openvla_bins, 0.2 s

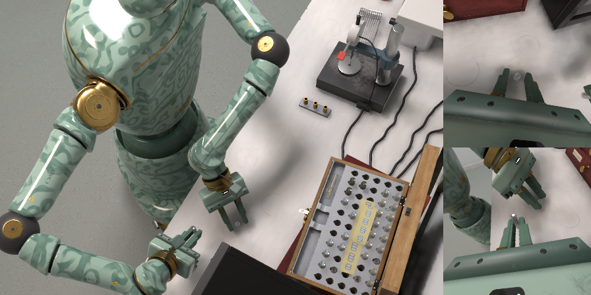R -66 210 1277, 46 -39 80, 86 41 -30, 9. L 39 190 1333, 36 83 42, -88 45 -13, 32. Camera 1301, -10 -45 -89

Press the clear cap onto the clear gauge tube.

128 128 128 128 128 128 0 129 129 129 128 128 128 73
